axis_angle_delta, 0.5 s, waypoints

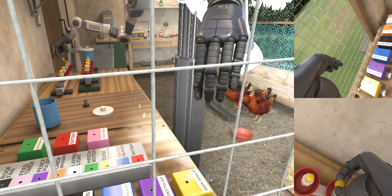R 477 -536 1011, 0 0 -100, 93 -38 0, 10, tips 15 33 124, 24 57 126, 6 58 125, -10 43 55, -22 42 51. L 322 551 1110, 0 0 -100, -77 -64 0, 96, tips 15 12 123, 21 -106 124, 4 -106 125, -13 -107 122, -28 -104 102. Base. Camera 578 801 1221, -43 -82 -38, -88 47 -2

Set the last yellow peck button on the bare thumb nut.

right position: -0.9 -3.5 -2.7; rotation: 0.20 -0.12 -0.97 0.4; gripper: 0.0; thumb: 0.1 1.2 -0.3; index: -0.2 -0.7 -0.2; middle: 0.0 -0.5 -0.2; ring: 0.0 0.0 0.0; little: 0.0 0.0 0.0
left position: 0.0 0.0 0.0
base: 0.0 0.0 0.0
